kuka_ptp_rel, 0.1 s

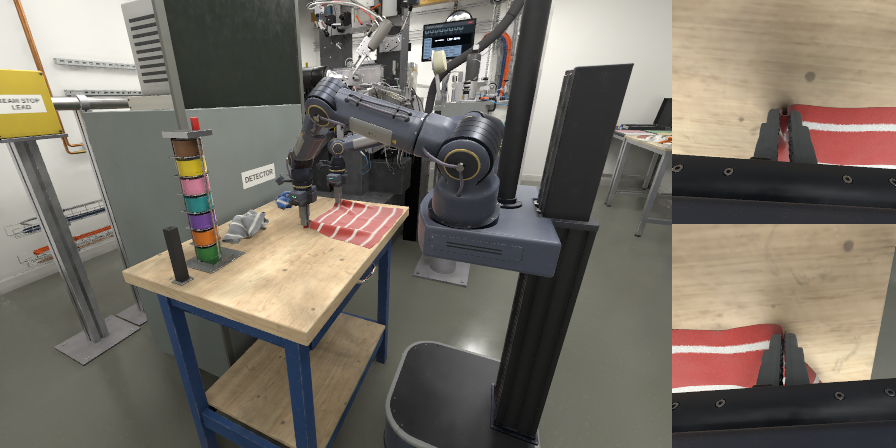R joints 37 79 63 72 -88 79 34, 584 -238 848, -1 0 -100, 0 -100 0, 2. L joints -6 74 17 63 -44 57 40, 586 32 849, 0 0 -100, 0 -100 0, 9. Torso joints 591. Base. Camera 20 907 1247, 42 -83 -37, -90 -44 -3

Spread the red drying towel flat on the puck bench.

R: PTP_REL {A1 -1.23, A2 0.92, A3 -0.13, A4 -2.96, A5 -0.01, A6 0.00, A7 -1.49}
R: GRIP(1.8)
L: PTP_REL {A1 -0.14, A2 1.59, A3 -0.13, A4 -3.22, A5 0.55, A6 0.99, A7 -1.58}
L: GRIP(5.1)
